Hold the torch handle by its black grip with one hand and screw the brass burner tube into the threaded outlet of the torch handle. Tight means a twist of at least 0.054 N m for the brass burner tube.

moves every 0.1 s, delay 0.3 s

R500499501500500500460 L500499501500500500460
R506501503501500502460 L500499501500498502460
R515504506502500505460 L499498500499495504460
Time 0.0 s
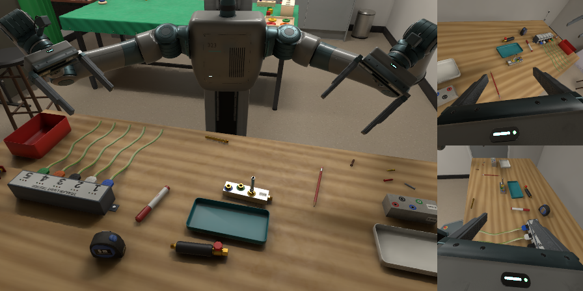C540 R410600419569563464451504413128e345615503 L579603405431563464431458559128e658617484

R526508510503500507463 L498498499499492506460
R535509513504501508500 L498497499499491507467
R543512515504501507500 L496497499499491508500
R550514517503500507500 L495497499499491508500
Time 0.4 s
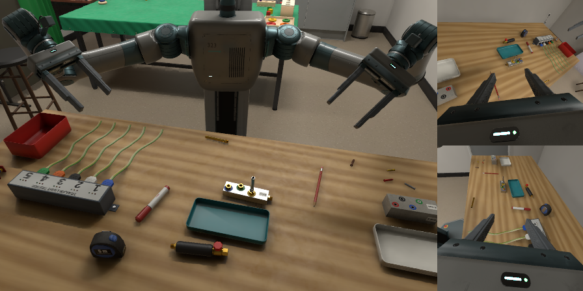C540 R413601420567566465451503413088e346615502 L579602404431561461430457557068e658617485

R556516518503500506500 L493497499499490508500
R558517519503500506500 L492497499499490508500
R559518519503500505500 L491496498499490508500
R559519519503500505500 L491496498499491508500
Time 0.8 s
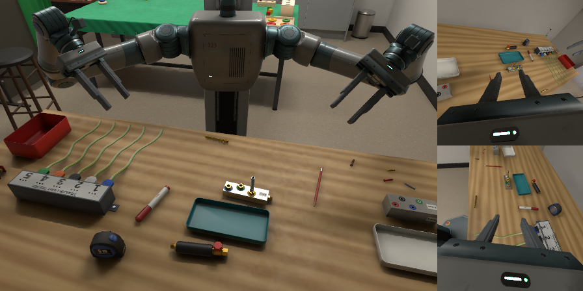C540 R425605425561572467450503413061e348614497 L578602404430555454429452551050e661618490

R558519519503500505500 L489496498499491507500
R558520519503500505500 L489496498498491507500
R557521520502500505500 L488497497498490508500
R557522519502500505500 L488497497499490508500
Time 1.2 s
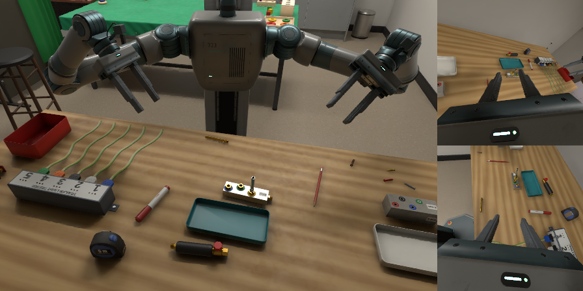C540 R448613432555578470449502414061e354615485 L574601403431547445428445542050e662619494

R557524519502500505500 L487496497499490508500
R556526518503500505500 L487496497499491508500
R555528517503500505500 L486496496499491507500
R553530516503500505500 L486496496498490507500
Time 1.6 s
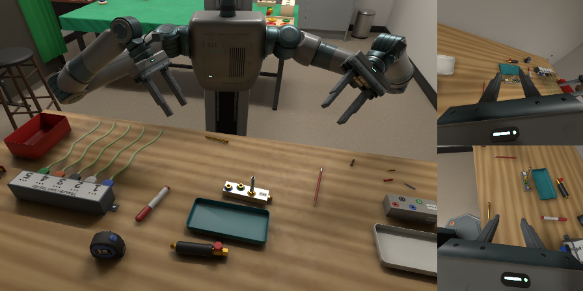C540 R467620438549582472449501414061e365615469 L570600401434540436429439535050e663620496

R548532515503500506500 L486496496498490507500
R542533513503500506500e549508470 L487497495499490508500
R531533512503500506500e534501480 L487497495499491508500
R520533510503500506500e521500488 L487497494499491508500
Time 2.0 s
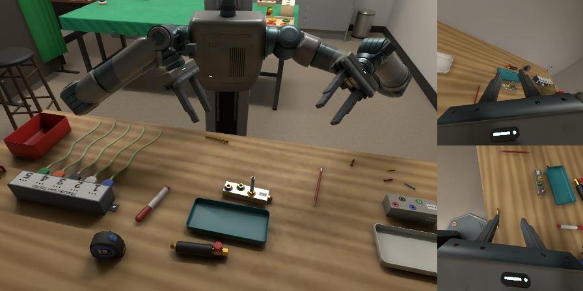C540 R486630443544586475448501414061e383616453 L566599400439534428431433528050e661622494

R510526507e511502496 L488497496499492506500
R504515505501500502500
hold
hold
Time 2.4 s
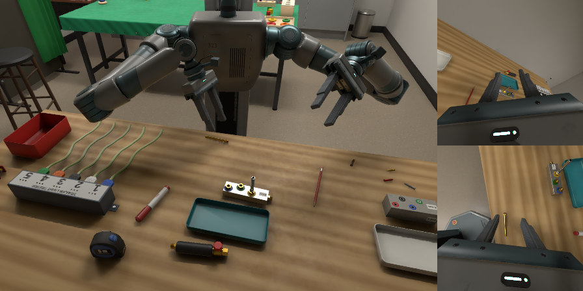C540 R497642447537590478448500414061e397617445 L562598397444527422435427521050e658627489

hold
hold
hold
hold
L498498501
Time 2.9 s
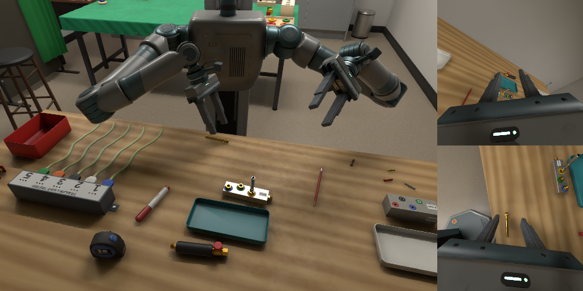C540 R497645448536591478448500414061e399618444 L561598397446526420435426519050e656629487

R498498501
L498498502
hold
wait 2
R500502501500500500475
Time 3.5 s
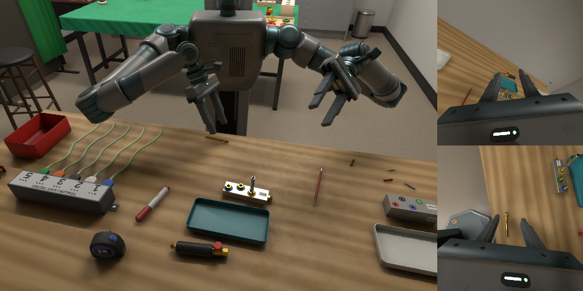C540 R497644448536591478448500414061e398618444 L561598397446526420435426519050e656629487

R501512502
R503524503500501500500
R503531504
R503531505
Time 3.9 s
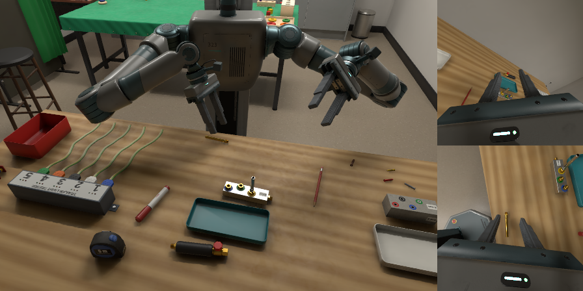C540 R497645448536591478448500414040e398618445 L561598397446526420435426519050e656629487

R503528504
R502523504
R501515503
hold
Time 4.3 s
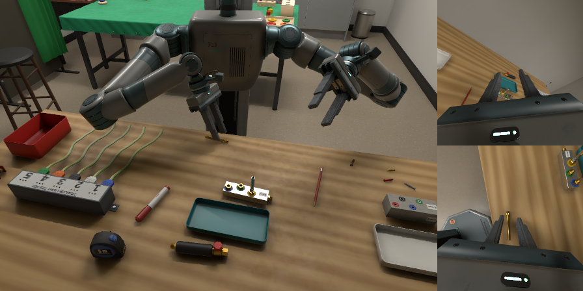C540 R498655449535591478447500415036e399625446 L561598397446526420435426519050e656629487

hold
hold
R500503501501500500464 L499499500
hold
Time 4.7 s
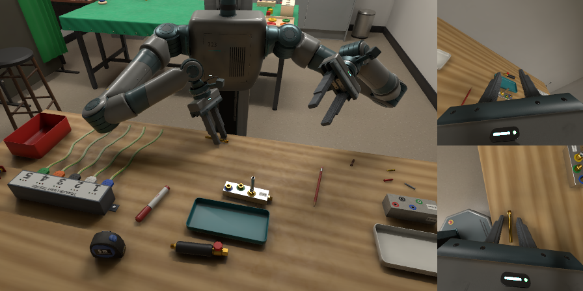C540 R499659449536591478447500415036e399630448 L561598397446526420435426519050e656629487

hold
hold
R500501501500500500500 L500499501500500500473
R501491500 L500498501499499501500
R502478499501502499500 L500498501499497502500
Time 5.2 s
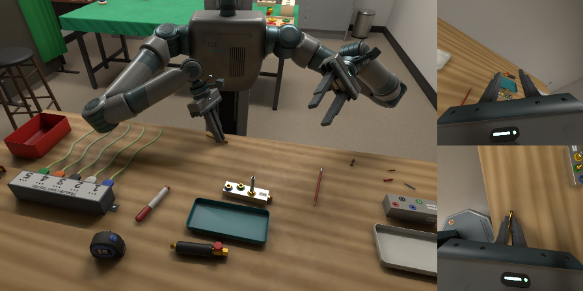C540 R499659449536591478447500415009e399630448 L560598397446526420435426519050e656629487

R505462494502507497500 L499498502499496503500
R508453488503513495500 L498498502500496503500
R513448479504518494500 L498498502500496503500
R517447471505520493500 L498497501500496503500
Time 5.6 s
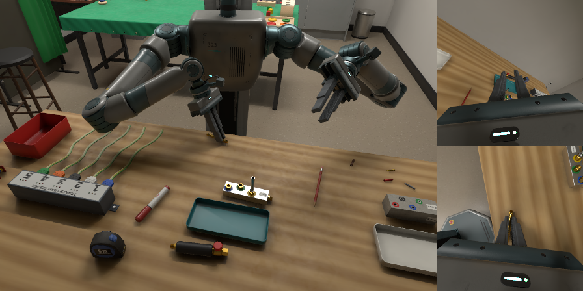C540 R499658449536591478447500415009e399628447 L561598397447526419436426519023e656630487

R522448464505521492500 L497497501499496503500
R525451458505521492500e519459487 L497497501499496503500
R528455454504521492500e519457488 L496498501499495503500
R529459451504521493500e522460490 L497498500500495503500e491509490
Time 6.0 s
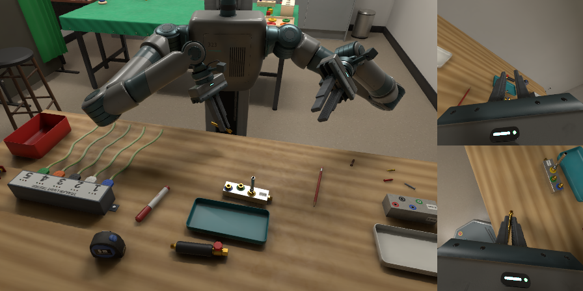C540 R503640442537590476433508427009e405617441 L560598397450523417438423516023e654632485

R530463449504520492500 L496498499500496503500
R531465447504520492500 L496497497500496503500
R532470446504520492500 L495499496499496503500
R533472444503520493500 L495499494499496503500
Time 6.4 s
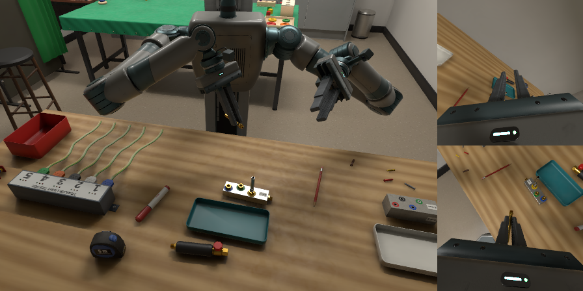C540 R513625427538588472418519446009e413604437 L560597397454521414440421513023e652635482

R533474443503520493500 L494499493499496503500
R533475444503521492500 L494499493500496503500
R532477444504522492500 L494499494500496503500
R532480445504522492500 L493499494500496503500
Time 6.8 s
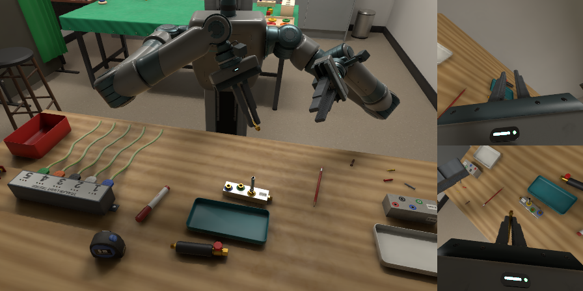C540 R524614409538587469410529468009e424596434 L558597395457519412443419511023e648638479

R530483448504522492500 L494500495499496503500
R527485452503523492500 L494500495
R523487459503523492500 L495500494499497502500
R519489466503523492500 L495500494
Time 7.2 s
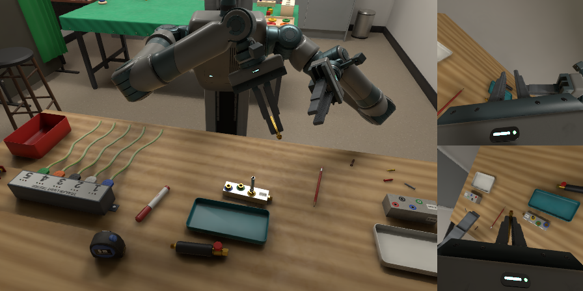C540 R536606389537586465408538493009e439590432 L557597393460517410445417508023e643641475

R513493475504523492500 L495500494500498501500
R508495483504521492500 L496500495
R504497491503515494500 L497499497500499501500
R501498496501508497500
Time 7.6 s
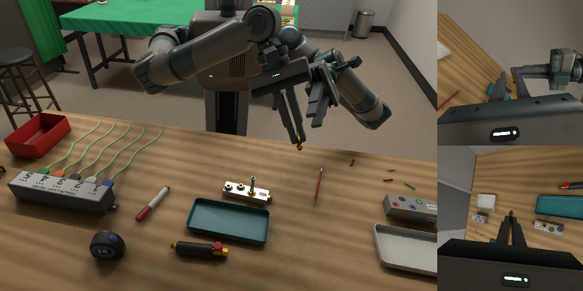C540 R544602376536585461412544517009e453584433 L555597390463515408447415507023e639643472

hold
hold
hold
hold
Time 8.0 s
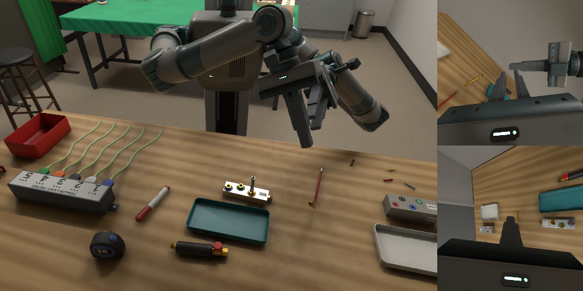C540 R547601370533584458422550538000e458583434 L555598388464515408448415506023e637644470

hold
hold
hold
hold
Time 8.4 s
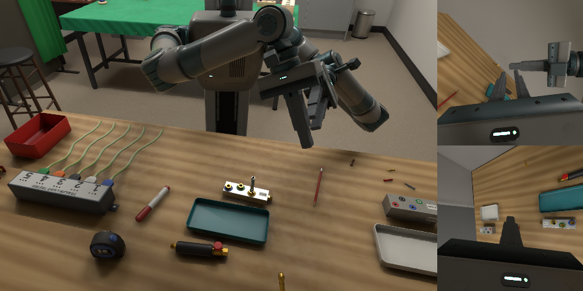C540 R548601369533584457422550539000e458583434 L555598388464515408448415506023e637645470

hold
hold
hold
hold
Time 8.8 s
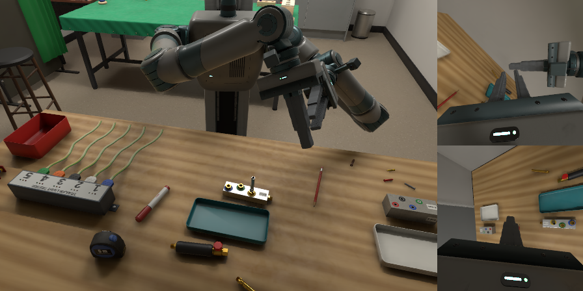C540 R548601369533584457422550538000e458583434 L555598388464515408448415506023e638645470

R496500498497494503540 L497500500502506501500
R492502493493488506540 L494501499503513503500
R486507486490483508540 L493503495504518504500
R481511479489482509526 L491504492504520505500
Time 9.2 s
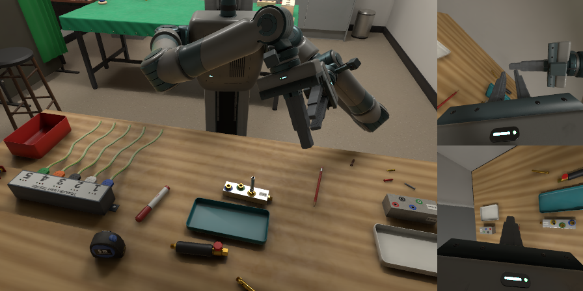C540 R548601369533584457422550538000e458583434 L555598389464515408448415506023e638645470

R474516471489482509500 L491505488504520505500
R470520466489482509500 L490505485504519505500
R466525461489482509500 L490506482504519505500e504491499
R464527458489482508500 L489507479505519505500
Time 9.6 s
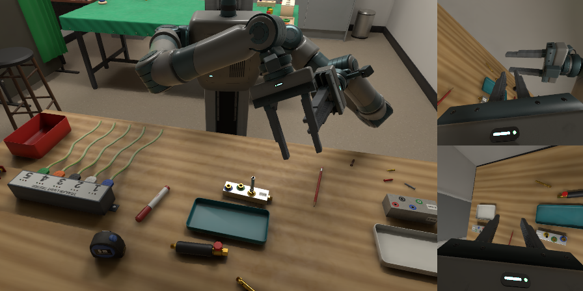C540 R543604364533582454412545517060e455584433 L552600386446518418454412512023e642643475

R462529456489482508500 L489509477505519505500
R462531456489482508500 L488509475504519505500
R462533456489482509500 L487509475504519505500
R463534458489483509500 L486509475504520505500
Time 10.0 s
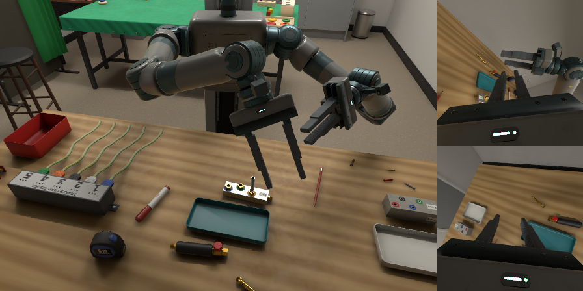C540 R532612350535580451407536492060e447589432 L549602379428518433462409516023e644640475

R465535459489483509500 L485510475504520505500
R468537462488482508500 L484509476504519505500
R472538466488482509500 L484509477504519505500
R477538472488482509500 L484508479504519505500
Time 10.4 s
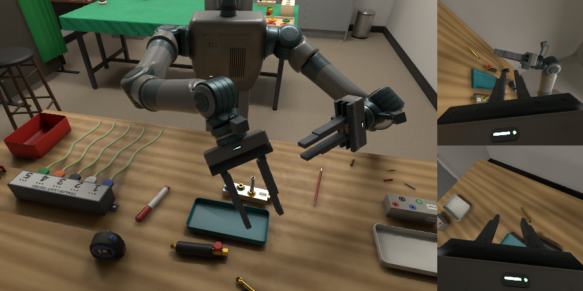C540 R521623336537578450408526471060e443595432 L546606371415517450470406519023e637641467

R484536480489483509500 L483508481504519504500
R490532487490484508500 L484507484504518504500
R495522493493489505500 L487503490503513503500
hold
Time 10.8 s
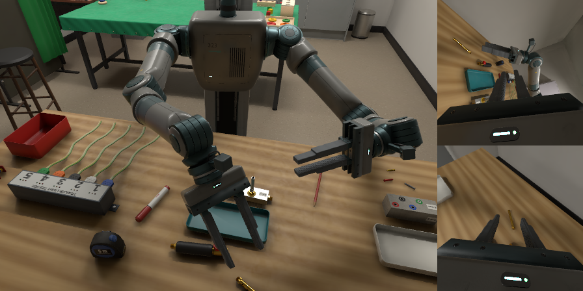C540 R512636324541575448414511449060e443602432 L541610362405513472481404519023e622641454

R499502501498498501500
hold
hold
L499500501
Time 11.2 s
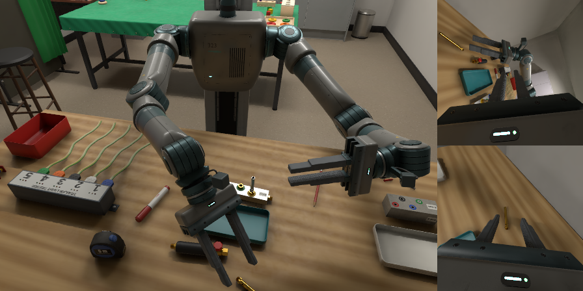C540 R509645319544573448423501437060e444606432 L537612357401510490489402518023e610635444

hold
hold
R499498504
hold
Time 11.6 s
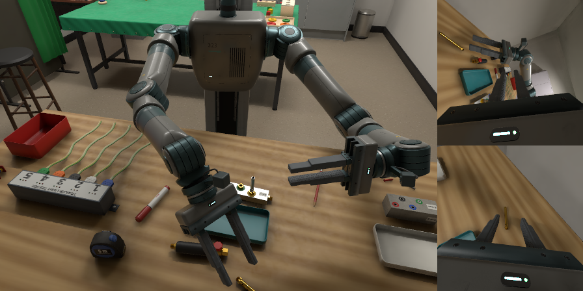C540 R509645319543573447423500436060e444606432 L537612358401510490488402518023e610635444

hold
L499499502
hold
hold
hold
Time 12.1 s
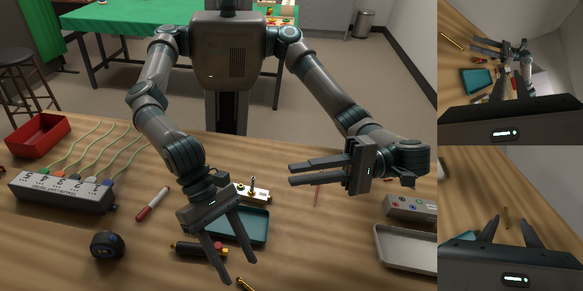C540 R509645320543573447423500436060e444606432 L537612358401510489488402518023e610635444

R504510501500499500475
R508521499500497500500
R511529498
R511528497500497500500
R508524497
R506520497
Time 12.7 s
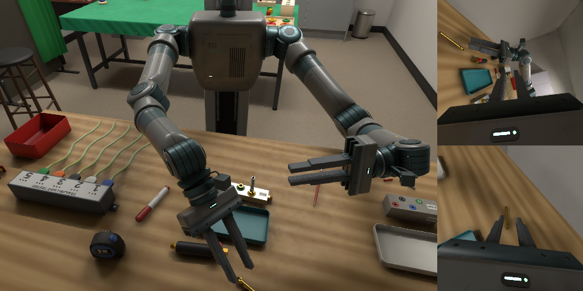C540 R510647320544573448423500436035e446607432 L537612358401510489488402518023e610635445

R504512499
R502505502499501500500
R500502503 L499499501
hold
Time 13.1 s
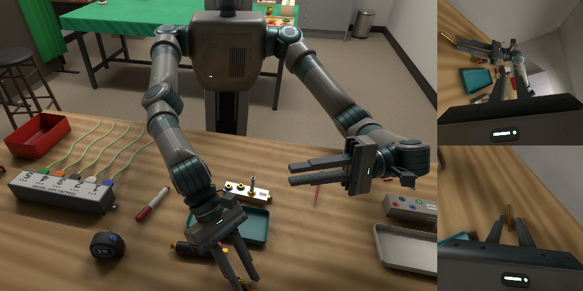C540 R514657317546573450426500433035e456609433 L537612358401510489488402518023e610635444

hold
R499502504
hold
hold
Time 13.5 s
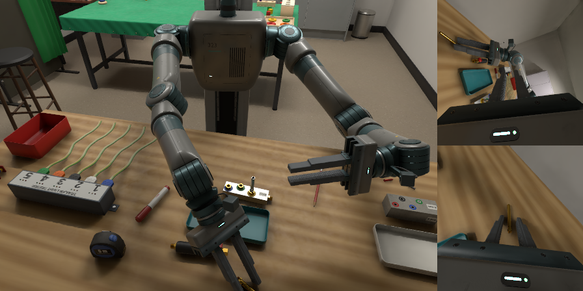C540 R515658317545573449425500434035e458609433 L537612358401510489488402518023e610635444

hold
R499502504500500500473
hold
hold
hold
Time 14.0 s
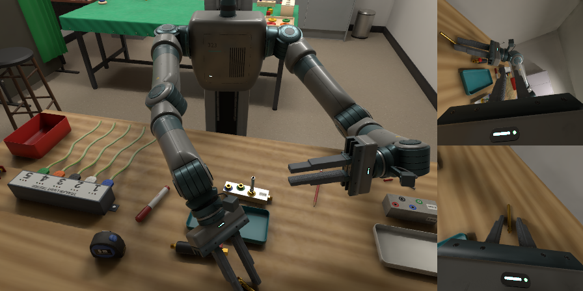C540 R515658317545573449425500434035e458609433 L537612358401510489488402518023e610635444

R499495504500499500500 L499499501500501500500
R499484505500498500497 L499499500500504501500
R498469509499495500500 L498500499501506501500
R497455515498491500500 L497499499501508502500
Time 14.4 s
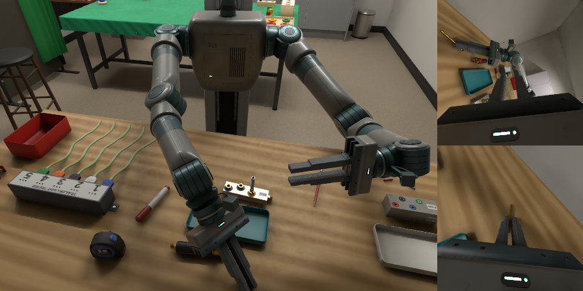C540 R515658317545573449425500434009e457609433 L537612358401510489488402518023e610635444

R495449524497487500500 L495500498501508502500
R495445532496484500500 L493501497501508502500
R494444541495483500500 L491502497501508501500
R493446548495482501500 L488501498500507501500
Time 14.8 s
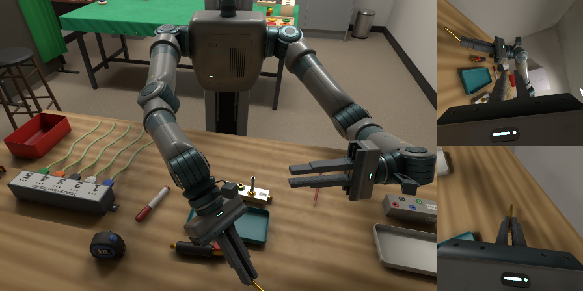C540 R515649319548572451430499429009e452607432 L537612357400508497491402518023e607632442

R491450554496481501500e454498506 L486501499500506501500
R491454557496480500500 L484500501500505501500
R491460556496479500500 L484500502501505501500
R491467553496479500500 L484500504501504501500
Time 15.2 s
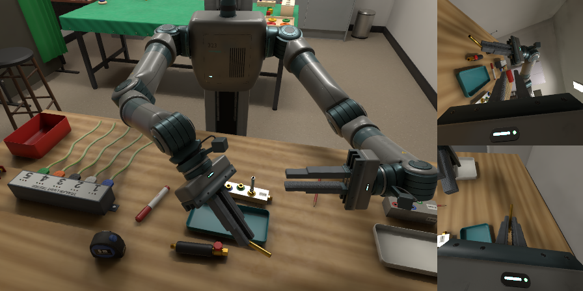C540 R513630332556570457445493417009e434605433 L534613355400506506495402518023e599624436

R493474546495478501500 L485500504500503500500
R495481538495478501500 L487500505500503500500
R497487527496481500500 L490499504
R498492515498488500500 L494499504
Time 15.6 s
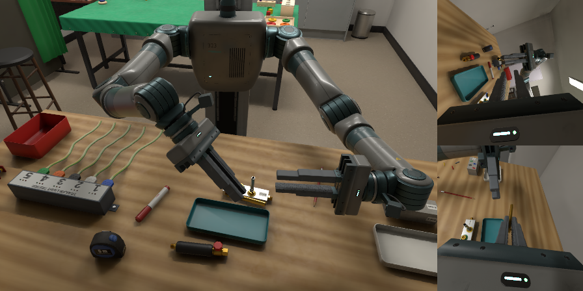C540 R510619348564569466463488408009e419604435 L529614355401504511498401517023e591619433

hold
R501498503500498500500
hold
R500499502
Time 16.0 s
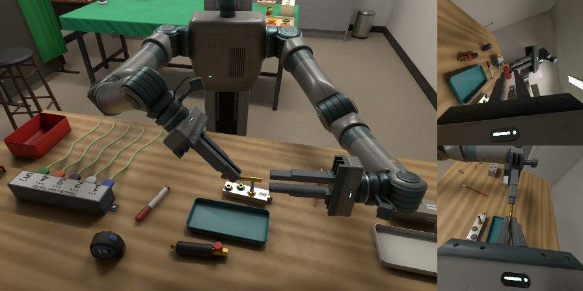C540 R508614359570568477484483403009e415604436 L525614355401504514498401517023e588617431

L499499503
hold
hold
R500500500
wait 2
